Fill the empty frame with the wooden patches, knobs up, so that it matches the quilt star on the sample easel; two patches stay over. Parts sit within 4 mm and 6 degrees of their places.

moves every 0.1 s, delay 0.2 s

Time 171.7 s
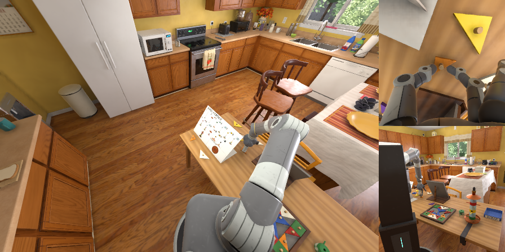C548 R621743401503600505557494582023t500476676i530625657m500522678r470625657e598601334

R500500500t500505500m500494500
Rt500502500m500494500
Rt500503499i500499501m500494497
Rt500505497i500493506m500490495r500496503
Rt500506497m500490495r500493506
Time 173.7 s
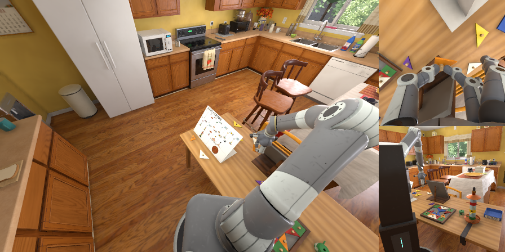C548 R622700372502600507513493599007t500483676i530597675m500513678r470597675e599559303

R503501436499455501500
R504501438499455500500e512496449
R506501438499457500500
R509500438499460501500
R513500438499464501500
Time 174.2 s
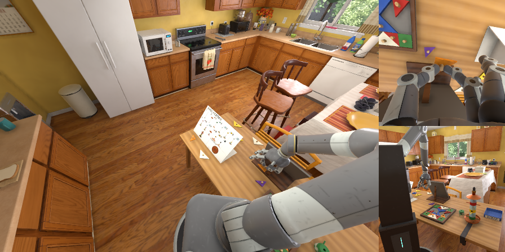C548 R623698336497600505435494575007t500483676i530594677m500513678r470595676e605552274

R518501436499470500500
R524505437499481500500e497500463
R530512440500495501500e499502478
R534522444500510501500e507509487
R538531450499524500500e517516494
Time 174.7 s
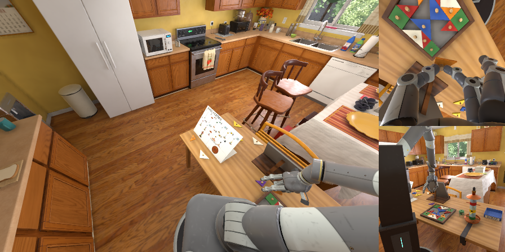C548 R632699302494600502403494525007t500483676i530594676m500513678r470595676e605551249

R537539457499532499500e524525498
R534545467499534499500
R525546478499529499500
R514543488499518499500
R506536496499508499500
